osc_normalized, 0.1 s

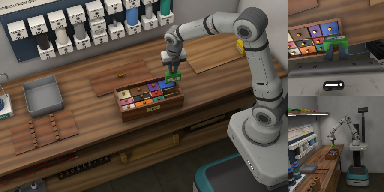R 314 -399 187, -1 0 -100, -99 14 1, 14. Base. Camera 822 656 1463, -20 -59 -78, -93 36 -3

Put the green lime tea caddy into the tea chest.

[0.024, 0.014, -0.035, 0.006, 0.000, 0.027, 0.88, 0.000, 0.000, 0.000]
